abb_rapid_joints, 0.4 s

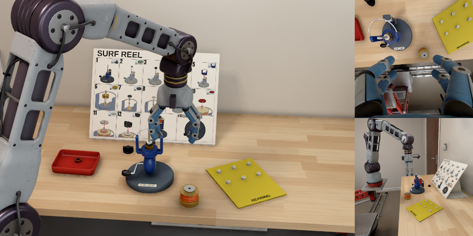R joints 41 18 102 1 61 53, 698 -332 207, 1 1 -100, -6 -100 -1, 81, tips 19 -48 147, 18 48 147, -18 48 147, -18 -48 147. Torso joints 334. Camera -517 -414 952, 87 5 -50, 7 -100 1
MoveAbsJ [40.7,17.5,101.7,1.0,60.9,52.6], vmax, fine, tool0;
g_MoveTo 80.5;
Set_thumb [18.7,-48.0,146.6];
Set_index [18.4,48.5,146.9];
Set_middle [-18.4,48.2,146.8];
Set_ring [-18.4,-48.0,146.8];
Set_torso [333.8];

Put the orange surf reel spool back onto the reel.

MoveAbsJ [45.9,23.5,105.6,0.9,50.9,18.3], vmax, fine, tool0;
g_MoveTo 60.0;
Set_thumb [18.7,-37.0,137.3];
Set_index [18.4,37.0,136.4];
Set_middle [-18.4,35.4,135.1];
Set_ring [-18.4,-35.2,135.2];
